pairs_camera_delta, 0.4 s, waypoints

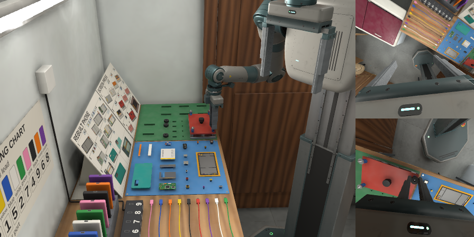R 169 31 1621, 2 89 46, 21 45 -87, 25. L 257 -92 781, 2 89 46, -62 -35 70, 128. Base. Camera 843, -2 -89 -46

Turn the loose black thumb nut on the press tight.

R: position x=+1 y=+1 z=-1 rotation rx=+0.6 ry=+49.5 rz=+25.8 grip=-4 | L: position x=+0 y=+1 z=+0 rotation rx=+0.0 ry=+0.0 rz=+0.1 | base forward=+0 left=+0 turn_left=+0.0
